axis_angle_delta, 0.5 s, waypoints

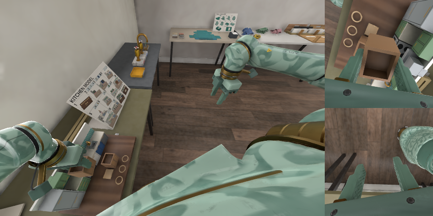R 312 -424 305, 0 0 -100, -97 26 0, 48. L 308 195 234, -1 1 -100, 33 95 0, 50. Base. Head -26 50. Camera 98 -34 668, 57 -28 -77, -44 -90 0

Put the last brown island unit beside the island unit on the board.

right position: 0.0 0.0 0.0
left position: -1.1 -2.2 -12.3; rotation: -0.01 -0.01 -1.00 11.5; gripper: 4.4
base: 0.0 0.0 0.0
